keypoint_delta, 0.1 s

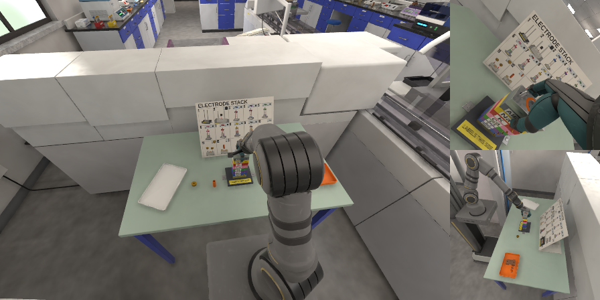R 71 599 504, 0 100 -1, -12 1 99, 36, tips 12 14 105, 20 62 105, 6 62 106. Base. Head -8 48. Camera 762, 0 74 67, 100 0 0

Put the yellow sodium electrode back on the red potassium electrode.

R497446500502500495500500504t500498500i500502500m500501500 B500500500
